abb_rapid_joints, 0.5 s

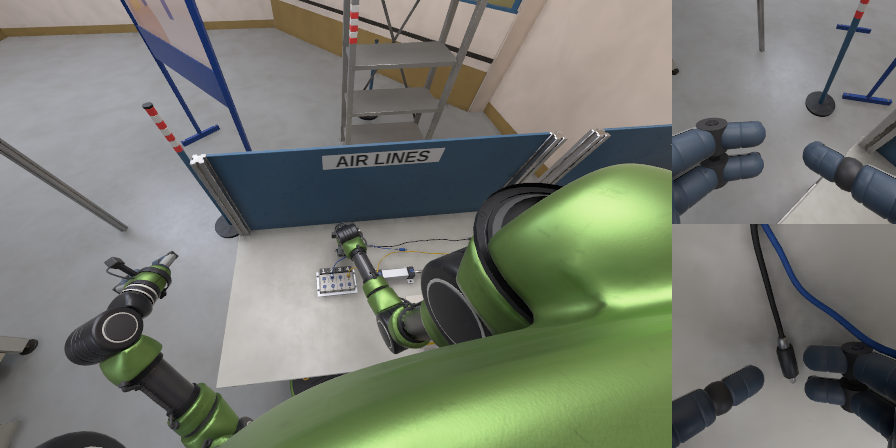R joints 4 -2 85 -9 -44 -160, 515 -256 24, 2 7 -100, -95 32 0, 25, tips 0 -21 129, 12 20 130, -12 20 130. L joints 18 -11 144 36 -78 86, 506 310 401, 75 34 -57, 42 -91 0, 24, tips 0 21 129, 12 -20 130, -12 -20 130. Torso joints 816. Base. Camera 95 -30 949, 49 -24 -84, -44 -90 0
T_ROB_R: MoveAbsJ [4.4,-1.7,85.4,-8.5,-44.1,-160.4], vmax, fine, tool0;
T_ROB_R: g_MoveTo 24.6;
T_ROB_R: Set_thumb [0.0,-21.4,129.3];
T_ROB_R: Set_index [11.5,20.4,130.2];
T_ROB_R: Set_middle [-11.5,20.2,130.5];
T_ROB_L: MoveAbsJ [18.4,-11.2,144.1,35.7,-77.6,86.0], vmax, fine, tool0;
T_ROB_L: g_MoveTo 23.6;
T_ROB_L: Set_thumb [0.0,20.7,129.0];
T_ROB_L: Set_index [11.5,-20.0,130.2];
T_ROB_L: Set_middle [-11.5,-20.0,130.2];
Set_torso [815.9];
Set_base [0.0,0.0,0.0];

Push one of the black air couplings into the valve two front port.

T_ROB_R: MoveAbsJ [4.6,-1.4,82.7,-8.8,-41.8,-160.1], vmax, fine, tool0;
T_ROB_R: g_MoveTo 24.9;
T_ROB_R: Set_thumb [0.0,-21.8,129.8];
T_ROB_R: Set_index [11.5,20.2,130.0];
T_ROB_R: Set_middle [-11.5,19.8,130.3];
T_ROB_L: g_MoveTo 24.1;
T_ROB_L: Set_thumb [0.0,21.0,129.1];
T_ROB_L: Set_index [11.5,-20.3,130.3];
T_ROB_L: Set_middle [-11.5,-20.3,130.3];
Set_base [0.2,0.1,0.0];
